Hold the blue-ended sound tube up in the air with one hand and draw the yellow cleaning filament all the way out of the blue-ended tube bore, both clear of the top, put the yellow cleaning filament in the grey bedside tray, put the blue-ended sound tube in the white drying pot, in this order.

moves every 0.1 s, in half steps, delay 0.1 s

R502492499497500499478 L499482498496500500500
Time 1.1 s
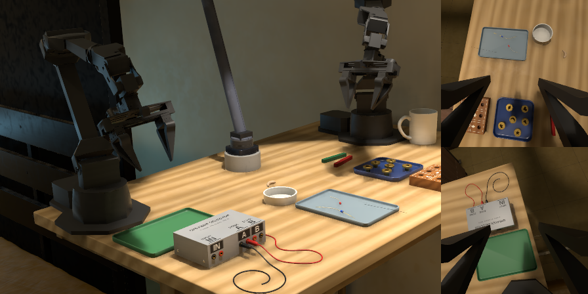C515 R467595564536587467417514446066 L581592654473588462427507568066

R509490504493498493500
R522486512488494484500
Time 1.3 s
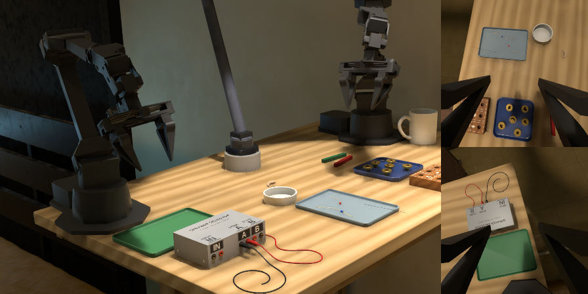C515 R467595564536587467417514446056 L581592654473588462427507568066

R541486522482488474500
R559486532478484464500
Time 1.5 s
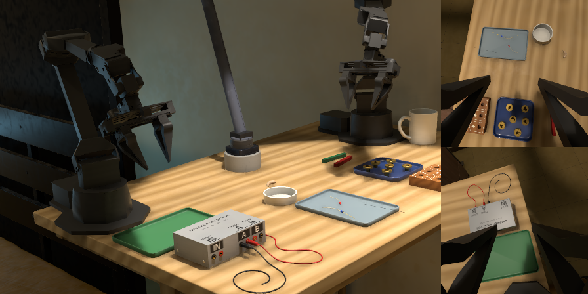C515 R468594565539585466418515444044 L581592654473588462427507568066

R581498540480480460500
R595514545487478459500
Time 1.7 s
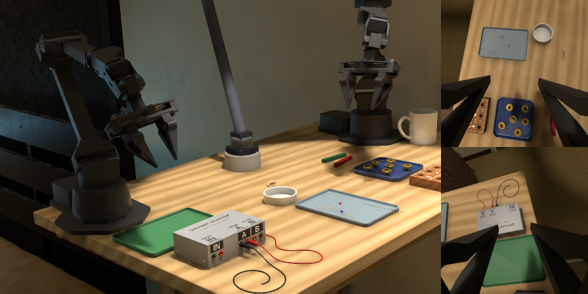C515 R473594567548580464423519440044 L581592654473588462427507568066

R610524552492476460500
R624524560496476460500
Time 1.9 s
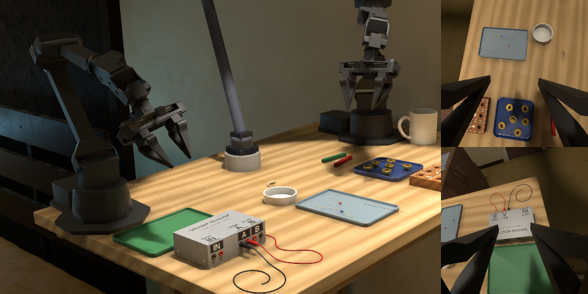C515 R480596571559573464429525434044 L581592654473588462427507568066

R631528565500478462500
R635530567503482467500
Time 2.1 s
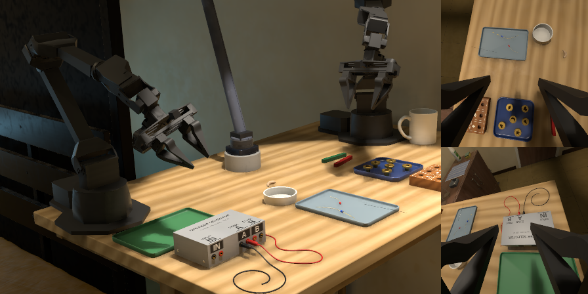C515 R492598577571564469439533428044 L581592654473588462427507568066

R631530565503488475500
R627528561503494482500
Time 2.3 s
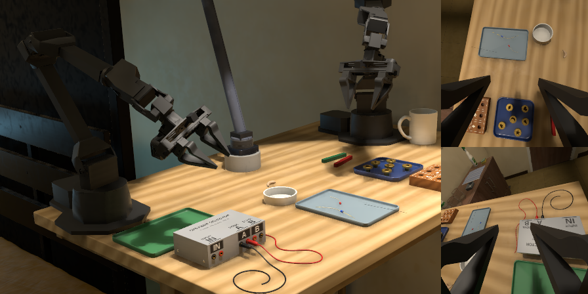C515 R500599580576559472444537426044 L581592654473588462427507568066

R621528555
R614526552500504496500
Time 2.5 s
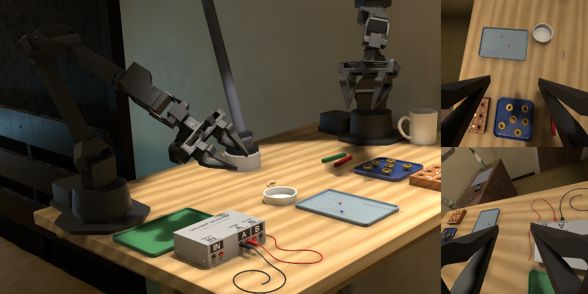C515 R509602585579556474447540425044 L581592654473588462427507568066

R607528552498508504500
R612530556497512511500
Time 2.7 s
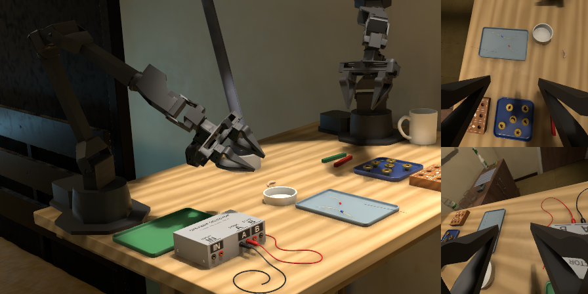C515 R519605590579555473446540426044 L581592654473588462427507568066

R619530560497518518500
R625540566502526527500
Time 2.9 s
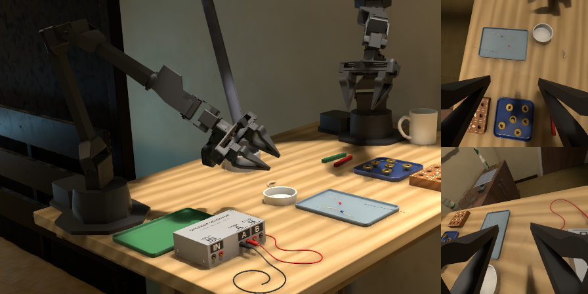C515 R528607594576558469443535426044 L581592654473588462427507568066

R625548569503530531500
R620552569505530535500
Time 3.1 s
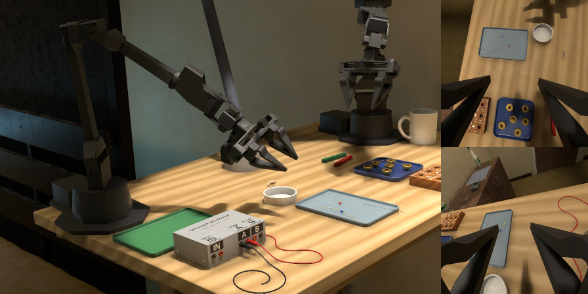C515 R535610597570562465437532429044 L581592654473588462427507568066

R614556571506530536500
R603556564509532537500
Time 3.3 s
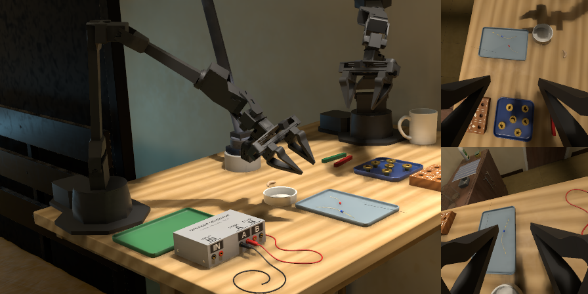C515 R544614602561568460429526435044 L581592654473588462427507568066

R589554558510532536500
R573550547513532537500
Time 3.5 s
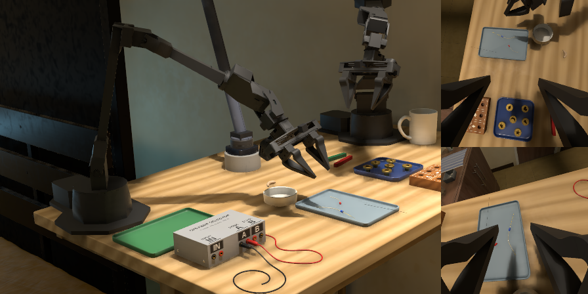C515 R553620607547576456419517443044 L581592654473588462427507568066

R558546537514530534500
R542536526513526529500
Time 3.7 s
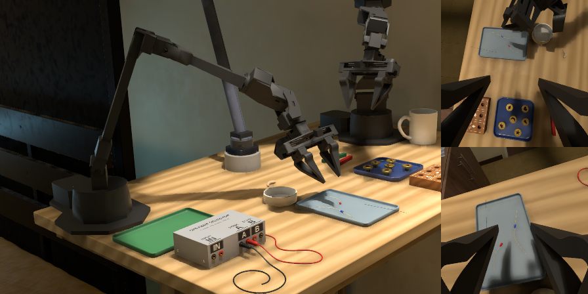C515 R556624610538581455415512449044 L581592654473588462427507568066

R529526517511520521500
R520512509
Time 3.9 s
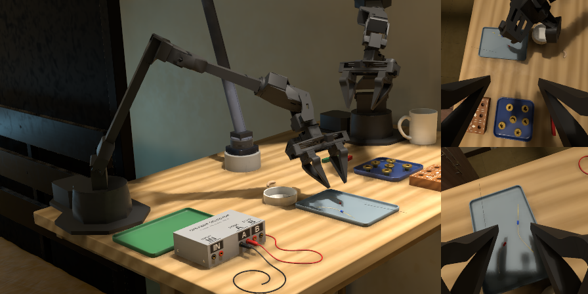C515 R559628612528585456411506455044 L581592654473588462427507568066

R512500504503506505500
R510492501
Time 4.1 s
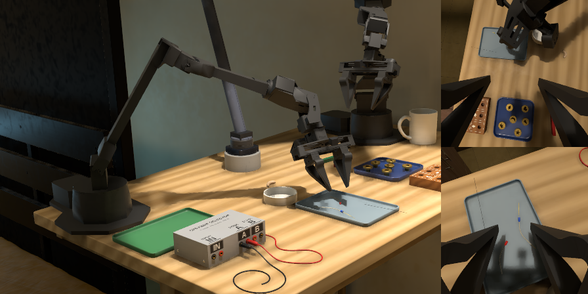C515 R560630612523587457409503458044 L581592654473588462427507568066

hold
hold
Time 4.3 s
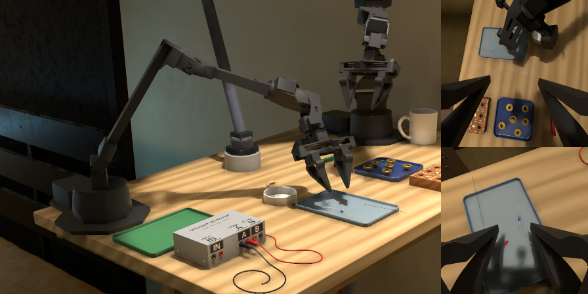C515 R560630613522587457409502459044 L581592654473588462427507568066

R509490495
R510496487501502497473
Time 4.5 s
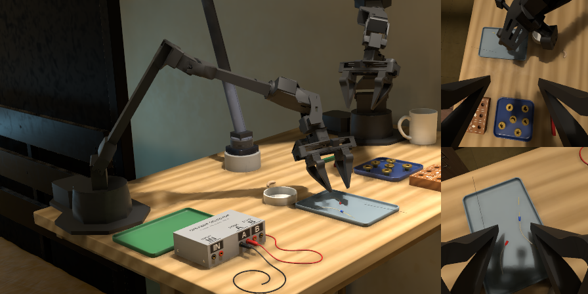C515 R560630613522587457409502459044 L581592654473588462427507568066

R511508477
R511522468503504498500
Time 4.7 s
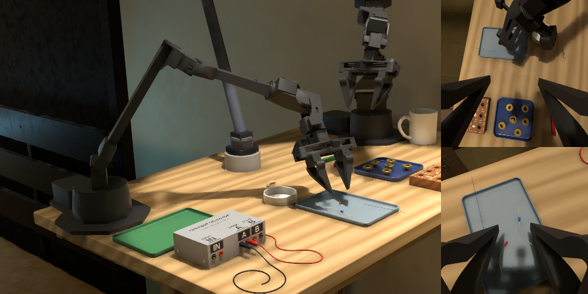C515 R560631612521588457409502459039 L581592654473588462427507568066

R511532468504504500500
R509536469504506500500
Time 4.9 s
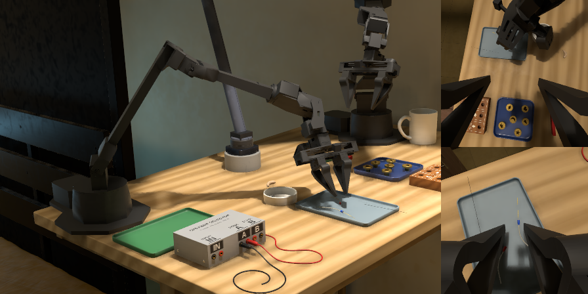C515 R561634609520588457408502460017 L581592654473588462427507568066

R507534477504504500500
R507526484503504498500
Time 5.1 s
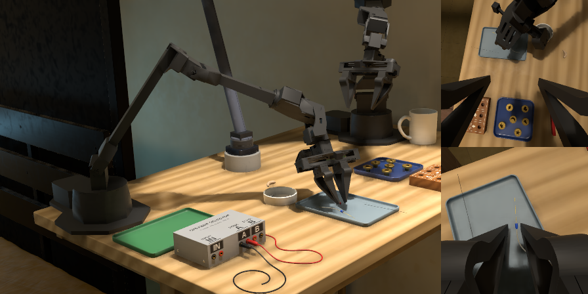C515 R561637607519589458408501461017 L581592654473588462427507568066

R505520490
R502514492502502499500
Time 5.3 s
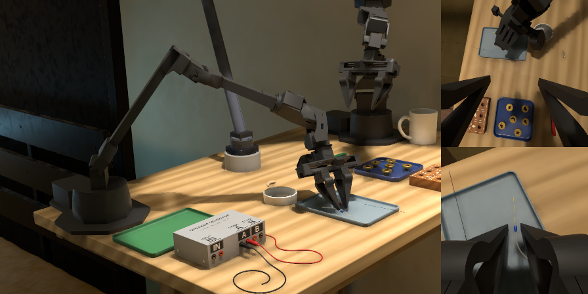C515 R561640606519589458407502462017 L581592654473588462427507568066

R501508494
R500508496500500500483
